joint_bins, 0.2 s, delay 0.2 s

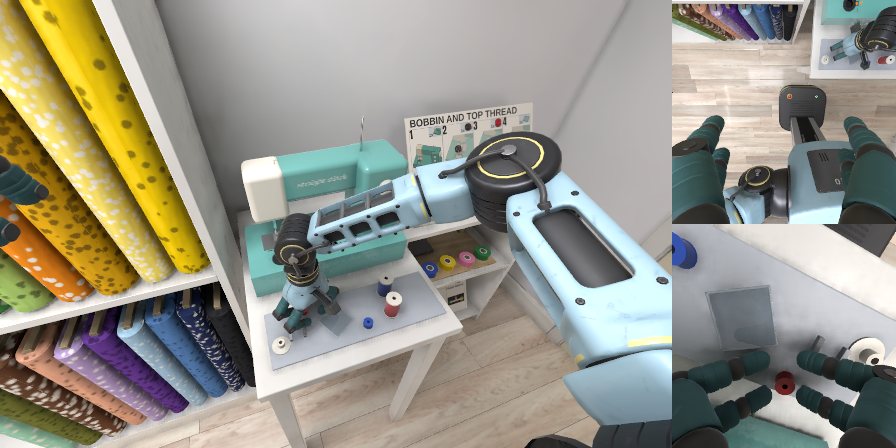R joints 100 21 -121 94 -81 64 133, 452 -71 12, -3 -1 -100, -43 90 0, 20, tips 18 -19 109, 19 18 109, -19 18 109, -19 -19 109. L joints -4 144 52 99 -25 107 -41, 302 174 467, 0 0 -100, 0 -100 0, 112, tips 19 66 131, 19 -66 131, -19 -66 131, -19 66 131. Torso joints 594. Base. Head -18 42. Camera 133 -25 561, 71 -23 -67, -31 -95 0

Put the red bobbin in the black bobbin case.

127 128 128 127 129 128 127 47 128 128 128 128 128 128 128 128 128 128 128 128 128 128 128 128 128 128 128 255 128 128 128 128 128 128 128 128 128 128 128 128 128 128 128 128 128 128
